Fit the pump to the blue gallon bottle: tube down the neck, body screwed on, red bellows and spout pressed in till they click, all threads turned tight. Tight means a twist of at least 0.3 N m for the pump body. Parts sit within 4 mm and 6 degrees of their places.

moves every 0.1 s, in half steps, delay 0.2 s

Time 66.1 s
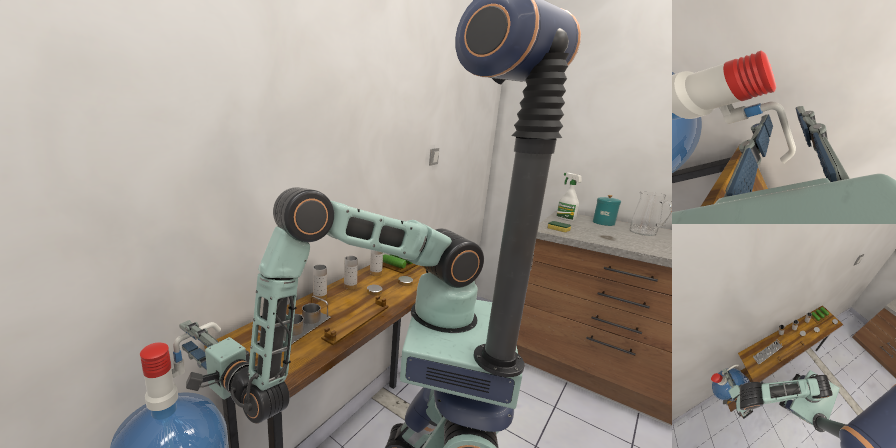C517 R411628437424500565501400501044e480544412

R547498459
R552494453
R555492450
R550490456e527490457
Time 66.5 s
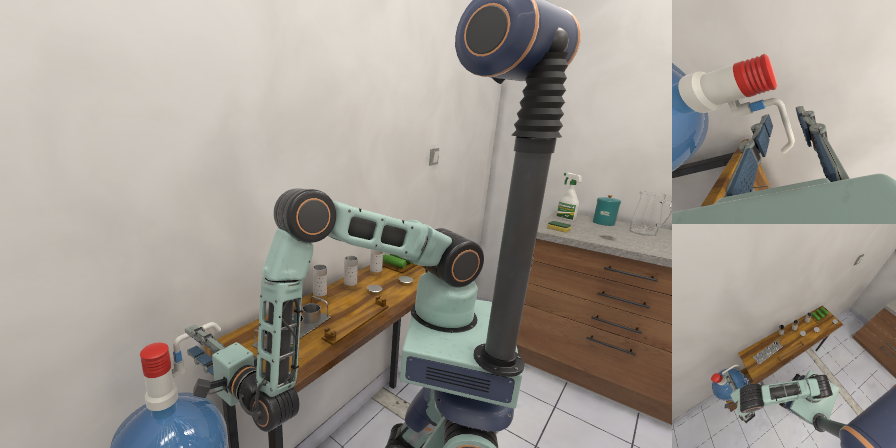C517 R417628431424500565501400501044e481544410

R543490463e528490456
R528494477
R511498491
hold
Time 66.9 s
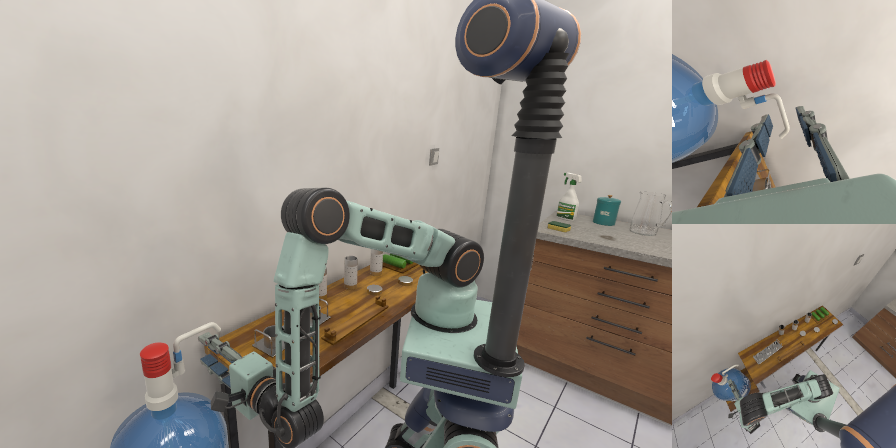C517 R428626422424500565501400501044e487541401

hold
hold
hold
hold
hold
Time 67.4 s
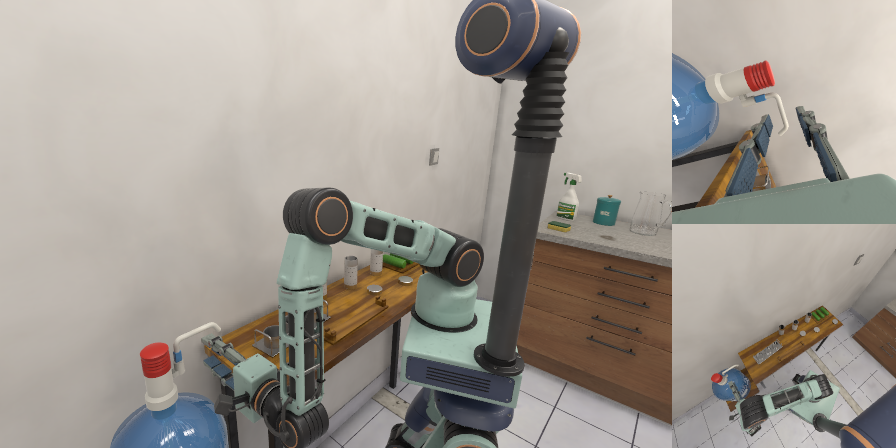C517 R430626421424500565501400501044e487541400

R501502498
hold
hold
hold
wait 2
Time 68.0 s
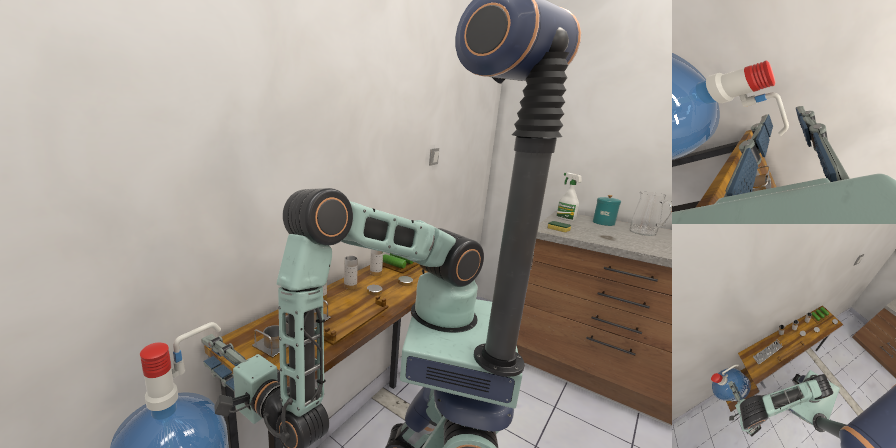C517 R430626420424500565501400501044e487541400

hold
hold
hold
hold
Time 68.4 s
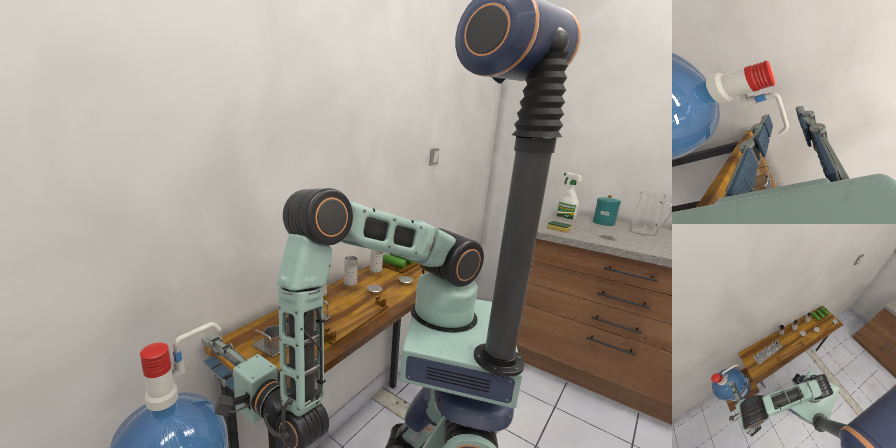C517 R430626420424500565501400501044e487541400

hold
hold
hold
hold
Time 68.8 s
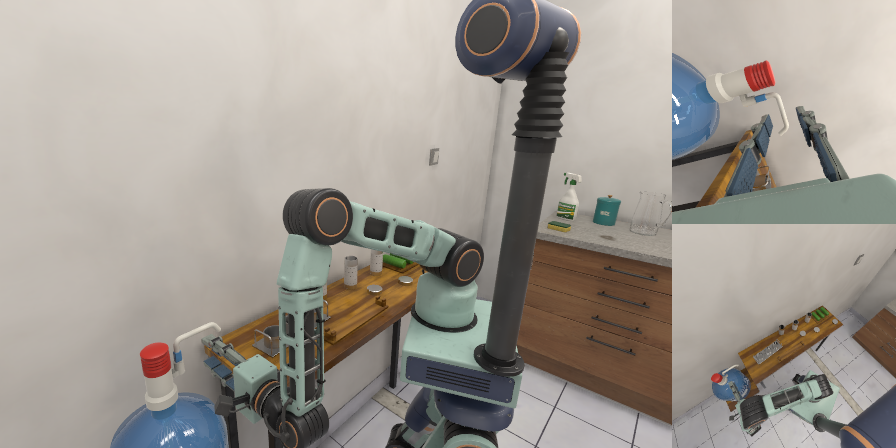C517 R430626420424500565501400501044e487541400

done
